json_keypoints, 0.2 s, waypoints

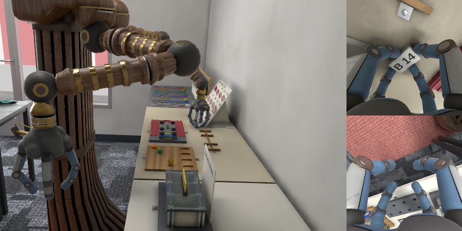R 48 -720 199, 0 0 -100, 94 34 0, 60, tips 0 -40 179, 40 0 179, 0 40 179, -40 0 179. L 616 430 19, 0 0 -100, -38 -92 0, 67, tips 0 42 179, 27 0 179, 0 -45 178, -29 0 179. Base. Camera 349 -1459 644, 5 96 -29, 100 -3 5
{"right": {"points": [47.4, -720.3, 318.6, 10.1, -733.9, 198.5, 85.0, -706.5, 198.6], "thumb": [0.0, -39.8, 178.7], "index": [39.6, 0.0, 178.8], "middle": [0.0, 39.6, 178.7], "ring": [-39.7, 0.0, 178.8]}, "left": {"points": [616.3, 429.1, 138.7, 600.0, 389.5, 18.5, 633.0, 469.6, 18.9], "thumb": [0.0, 41.7, 178.5], "index": [26.5, 0.1, 179.3], "middle": [0.0, -44.6, 178.3], "ring": [-29.2, -0.2, 179.0]}, "base": [0.0, 0.0, 0.000]}

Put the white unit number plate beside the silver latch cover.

{"right": {"points": [47.4, -720.4, 318.7, 10.1, -733.9, 198.6, 85.0, -706.5, 198.7], "thumb": [0.0, -39.4, 179.0], "index": [39.6, 0.0, 179.4], "middle": [0.0, 39.6, 179.4], "ring": [-39.6, 0.0, 179.4]}, "left": {"points": [616.2, 429.5, 139.1, 602.9, 397.4, 18.9, 629.7, 462.5, 19.2], "thumb": [0.0, 31.6, 175.5], "index": [11.5, 0.1, 171.3], "middle": [0.0, -30.6, 174.3], "ring": [-14.2, -0.2, 172.0]}, "base": [-0.1, 0.0, 0.000]}
